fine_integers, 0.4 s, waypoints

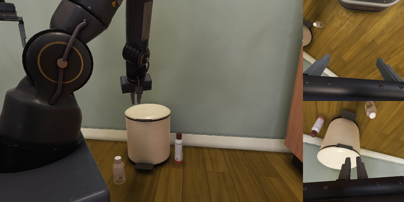R 332 -480 395, 52 -19 -83, 26 96 -6, 12. L 441 -64 622, 0 0 -100, 0 100 0, 110. Camera -346 -179 588, 85 -47 -26, -49 -87 -2
33205,-47959,39455,3121,25491,-1740,1241,44063,-6392,62224,20,-31406,-17,11000

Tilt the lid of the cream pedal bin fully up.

33649,-49739,30946,4217,22375,-2271,23,44058,-6417,62234,19,-31417,-10,11000
